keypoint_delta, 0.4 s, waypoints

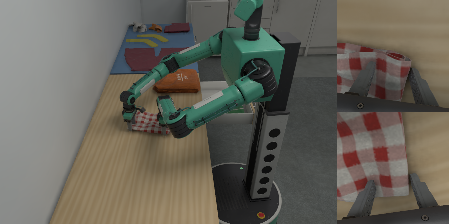R -254 1094 1454, 2 100 6, -22 6 -97, 56. L -46 1095 1407, 1 100 6, -22 6 -97, 55. Base. Camera 1896, -2 57 82, 100 3 0

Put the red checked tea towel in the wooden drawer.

R500511500501499501500499501 L500510501
